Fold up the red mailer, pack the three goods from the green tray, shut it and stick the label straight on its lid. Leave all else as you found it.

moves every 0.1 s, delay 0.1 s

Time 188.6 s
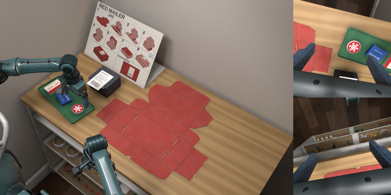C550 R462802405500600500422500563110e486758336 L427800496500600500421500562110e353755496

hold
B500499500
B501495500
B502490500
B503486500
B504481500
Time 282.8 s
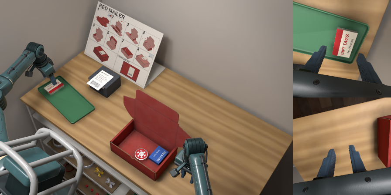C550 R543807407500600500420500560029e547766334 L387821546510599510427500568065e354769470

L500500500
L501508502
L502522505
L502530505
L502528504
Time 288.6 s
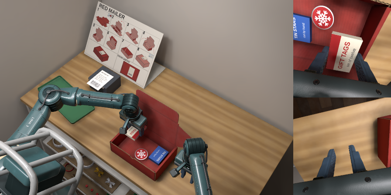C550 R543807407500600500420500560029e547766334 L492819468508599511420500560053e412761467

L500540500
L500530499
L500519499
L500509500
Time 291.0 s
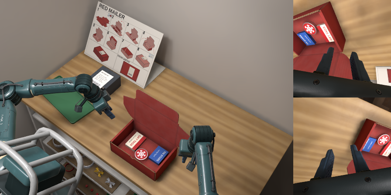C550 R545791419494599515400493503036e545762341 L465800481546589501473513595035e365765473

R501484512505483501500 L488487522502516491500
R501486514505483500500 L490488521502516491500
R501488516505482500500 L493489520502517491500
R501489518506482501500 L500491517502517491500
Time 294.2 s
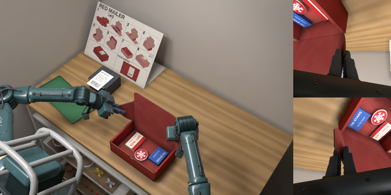C550 R535796443501593536400501501006e542764352 L480803482571567521472499596004e366769474

R495502498502518498500 L500501494502482498500
R496502498503519498500 L500502495502481497500
R495502498503518499500 L501502496502481497500e519497502
R495502498503518500500 L501502496501481497505
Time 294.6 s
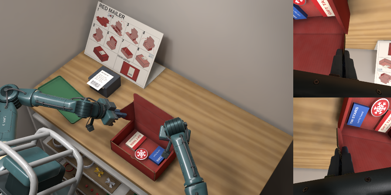C550 R532797443513591538404503526002e542763352 L481804478566563541449498586002e372768475

R495502498503518500505 L501502496502481497500
R494503499504518499500 L501502495502481496500
R494503499504518499500 L502502495502481496500
R495503499505518499500 L503502495502482496500
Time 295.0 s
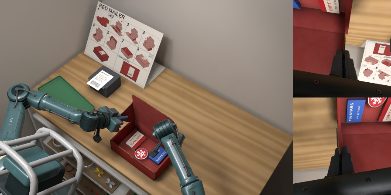C550 R529797442524589539414501550002e542762353 L482805476556558559428499570003e384769475

R495504498506516498500 L503503495502484495500
R494507495508510495500 L499506495506489493500
R494510491511504491500 L495509494511495491500e508509500
R494512489513501489500 L494510494513499491500e504510500
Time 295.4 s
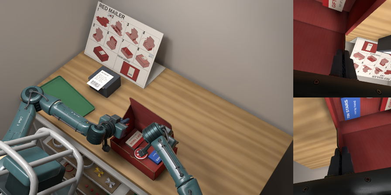C550 R526799441536582544424498565002e542763352 L482806473549547573417502555002e392773474

R495513489513501490500 L495511494513499491500e507513500
R495514489513501490500 L495512495513499491500
R496515490512501490500e503511493 L495513495513499491500
R496516491512502491500e502511497 L496513496513499491500
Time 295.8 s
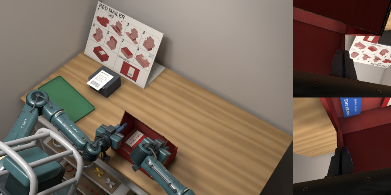C550 R523803438546567559423497564003e544767347 L480810471555526580417504556002e394778474

R496516492511502492513 L497513497512499491500
R498511494507501495500 L498508498507499495500
hold
hold
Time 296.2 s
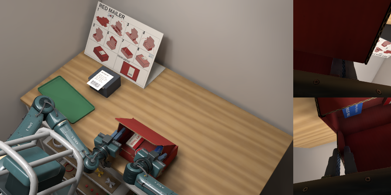C550 R521808435554550568423495564014e545772346 L479815469556506583417505556002e398784473

R499499499498500501500
R494493491493500505500
R489486483488499509500 L500500500501500499500
R494484481485496507500
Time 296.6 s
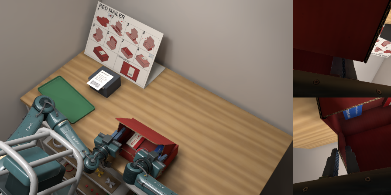C550 R520807433553554566424496565016e545770346 L479815469556506583417504556002e398784473

R503486482485492503500
R511488483485490500500
R515490484486488498500
R516490487486487497500
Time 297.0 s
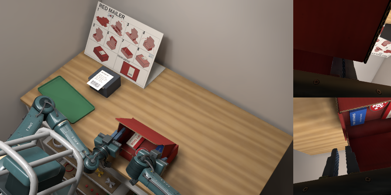C550 R522800424542572556417507555016e546763335 L479815469556506583417505556002e398784473

R515489489487487496540e499489483
R512487494488486495540
R508485498488485496540
R506484501489485496533
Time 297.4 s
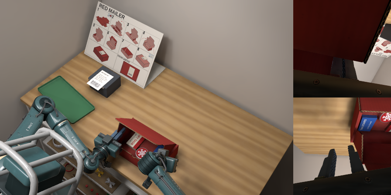C550 R527795420536579550408521534035e546759330 L479815469556505583417505556002e398784473

R504483503490485496500
R504483503489484496500
R503483503489484496500
R503482504490485496500
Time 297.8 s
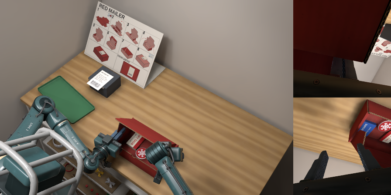C550 R529788421530585544405529508064e545755332 L479815469556506583417505556002e398784473

R503482504490485496500
R502483505489484496500
R500484506490484496500
R495486511490484496500
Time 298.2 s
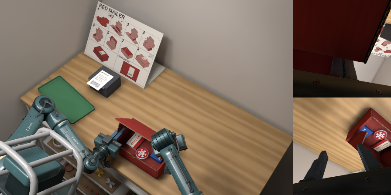C550 R530780423525590537408534481064e543751338 L479815469556506583417505556002e398784473

R488489517491484496500e490486526
R477494527492485497500e486486535
R467498536493485498500e481488544 L500500500
R462502540493485499500
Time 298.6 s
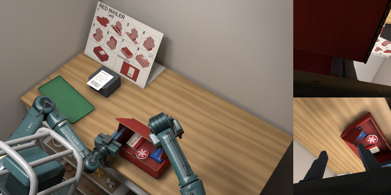C550 R523776432522593530417534455064e537746353 L479814469556505583417505556002e398784473

R462502540493486499500
R462502539494486499500
R462501539494485498500 L500500500
R462501539494485498500e461496542
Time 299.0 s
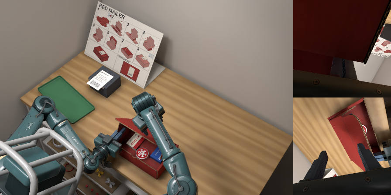C550 R506777450517595524430529435064e523744373 L479815469556506583417505556002e398784473

R464501537495487499500e459497538
R478501523497492499500
hold
R501500500
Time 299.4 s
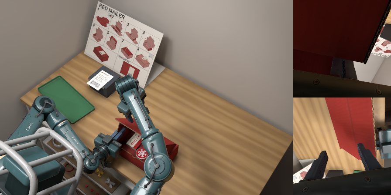C550 R494777462516597520442525423064e511744384 L479815469556505583417504556002e398784473

hold
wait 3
L500500499
hold
hold
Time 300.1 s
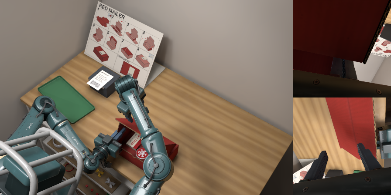C550 R495777462516597520442526423064e512744384 L479815469556505583417505556002e398784473

hold
R497508495500498500500
R493517490500497501500
R492522488499498501500
R493522489498499501500
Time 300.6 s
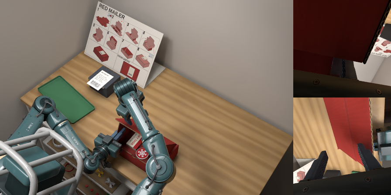C550 R493782459515597521443526422063e516746382 L479815469556506583417504556002e398784473

R495525492
R497528496498500501500
R501529501498500501500
R505528506498500501500e502512503
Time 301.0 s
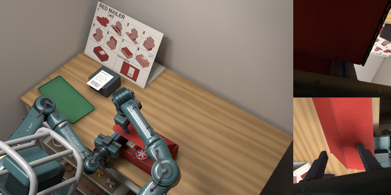C550 R491791456513597518443522421064e518751382 L479815469556505583417504556002e398785473

R508524511499500501500e499510505
R510520513499500501495
R505515508501500499500
R500511500503500498500
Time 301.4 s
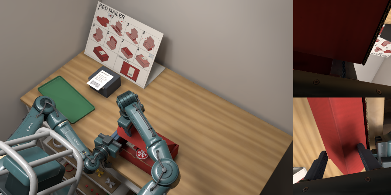C550 R493799460511598516443519420062e518754384 L479815469556506583417504556002e398784473

R499506498503500498495
L500499500500500500513
R501501501500500500495
R501501501500500500500
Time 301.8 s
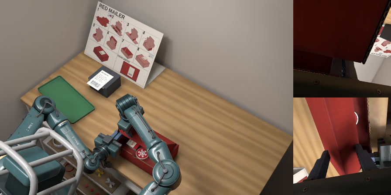C550 R493801459513597518444522420054e519755383 L479814469556506583417504556008e398784473

R501501501500500500495
L499501498
R501501500500501500495 L494500491500497500500
L490500484500494500500
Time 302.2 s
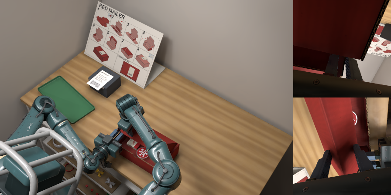C550 R493801460513597519444523420044e519755383 L479814468556506583417504555015e399785472

R500502500502500498495 L490500483500494500500
R500502500505500496500 L492500484500496500500
R500502499506500496495 L495500483e495541492
R500503499507500495500 L489500492500496500500e474568487
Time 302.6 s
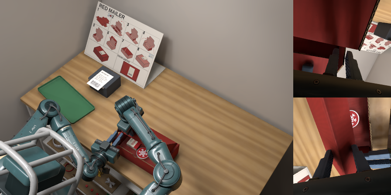C550 R493802460517596524445529422038e521755382 L475814461550505586413504550015e402794470

R498508497509500493495 L470499514500492500500e455556490
R496513494512501491500 L458497531501491500511e444530496
R495517491513501490495 L456496538503491501500e441516497
R496518492513500490500 L463495538504493504500e447508496
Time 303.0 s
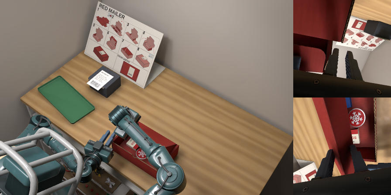C550 R492804458525590536448544427034e523754380 L465814465542506590409505542020e386810467

R497517493513500490500 L483492535507499509500
R498518494513500490500 L500490531510504513500
R498518495512500490500 L503490527511505514500
R498517496510500492500 L498491522510505514500
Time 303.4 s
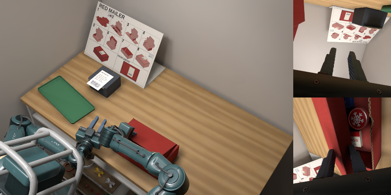C550 R490812455539574555457568440031e524756379 L456810482540501592409487540026e367806468

R499510497500500500503e498501502 L495491520510506515500
R499504498489500508511 L495492519510506515500
R499500498485500511500 L494493520510506515500
R497500497484500511514 L493495521510506515500
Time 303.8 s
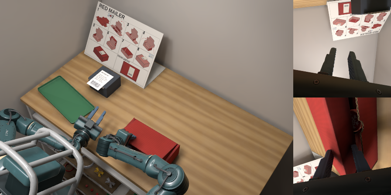C550 R489815454537577552455564438043e524756379 L454806491548497588418461543026e356797468

R496502494484500511500 L491497520510506515500
R495502493485500511516 L489498519511506514500
R493505491485500511500 L486499518511506514500
R493510491486500510506 L484499518510506515500
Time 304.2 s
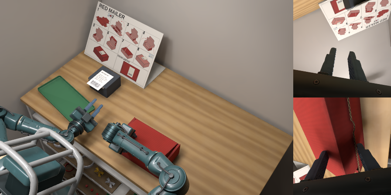C550 R487815451523591533447541426068e524758379 L450805499557495582433438542026e345790465

R494514493488500509500 L483500518510506515500
R496515495490500507500 L482501517510506515500
R497515497492500505500e498507504 L482502517510506515500
R498514498495500503500 L482501517510506515500
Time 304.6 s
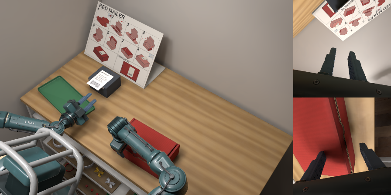C550 R485821448512598517443521421072e524762381 L442805507565497576453419536026e334784459

R499510499 L482501517511506514500
R500507499 L482502517511506514500
L482503517510506515500
R501501499498500501495 L482502518510505515500
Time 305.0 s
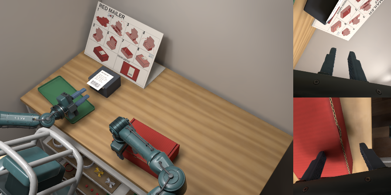C550 R485823448511598515443519420072e524763381 L435806513571499570472408527026e328781455

R507486499 L483502518510505515500
R515472498499500502495 L484503517510506514500
R529472496500500504500 L489510518509505512500
R541484494499499506495 L497520520507504510500
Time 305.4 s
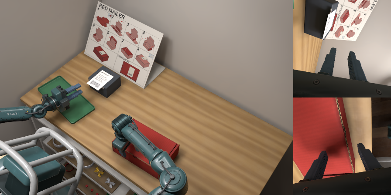C550 R489816447508599514443517420064e527760377 L427807522577506564498401512026e324778451

R547491494498499507500 L511532521504503506500
R547492494498500506495e516502478 L518536518501501502500
R546492494499500506500e513501481 L514524510
R546491494499500506495e511502482
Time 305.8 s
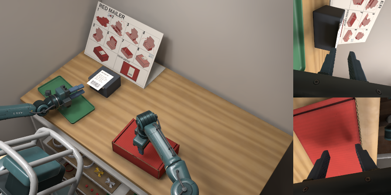C550 R509811445499599512442509419054e535762367 L432820530579508561505400507026e332784458

R546491494499500506500e509503486 Le501497503
R546491494499500506495e506503490 L500500500
R546492494499499506500e504502493
R542492494500499505495
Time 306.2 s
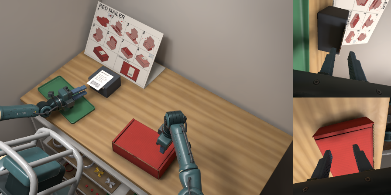C550 R529808442489599510442502419044e538763362 L432821530578508562505400507026e332783458

R524495497500500503500
R507499499500500501495
R500500500500500499500
R500500500500500499495
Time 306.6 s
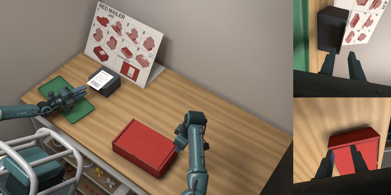C550 R538806441485598510442500418034e538763362 L432821530578508562505400507026e332783458

hold
R500500500500500500495
hold
R500500500500500500495
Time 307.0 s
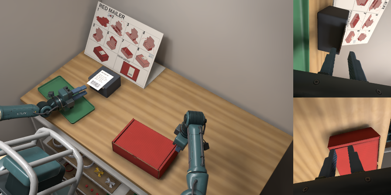C550 R538806441486598510442500418024e538763362 L432821530578508562505400507026e332783458

hold
R500500500500500500495
hold
R500500500500500500496
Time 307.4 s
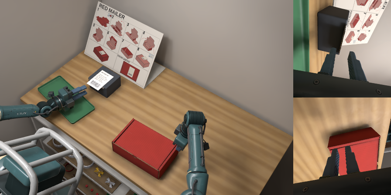C550 R538806441486598510442500418014e538763362 L432821530578508562505400507026e332783458

hold
R500500500500500500497
hold
R500500500500500500497 L502500502
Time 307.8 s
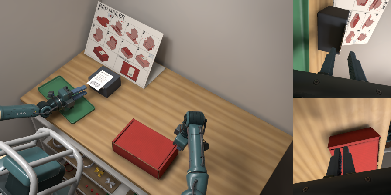C550 R538806441486598510442500418003e538763362 L432821530578508562505400507026e332783458

L512500509
L522500516
L522500516
L515500512
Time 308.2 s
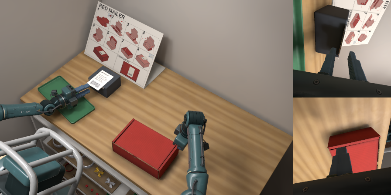C550 R538806441486598510442500418000e538763362 L438821535579508561505400507026e339786463

L507499506
L502500502
hold
L500500500500500500474
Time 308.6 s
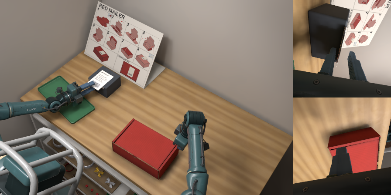C550 R538806441486598510442500418000e538763362 L441821537578508561505400507026e341786464

hold
hold
hold
hold
